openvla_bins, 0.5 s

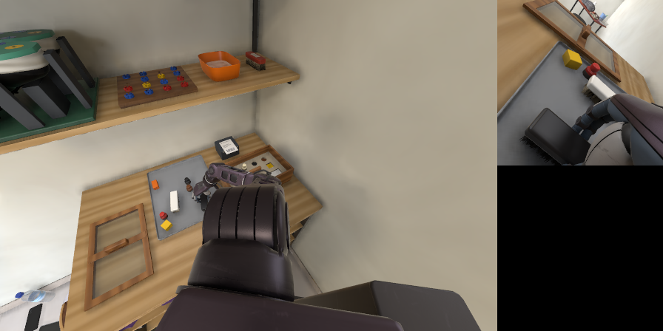R -220 164 809, 1 66 75, -97 20 -17, 32, tips 12 17 105, 20 61 106, 6 62 105, -8 34 56, -18 33 50. Base. Head -83 49. Camera 754, 0 -66 -75

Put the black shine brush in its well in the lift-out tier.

128 128 128 128 128 128 47 129 137 125 127 124 126 127 125 127 128 128 127 128 128 127 128 128 128 128 128
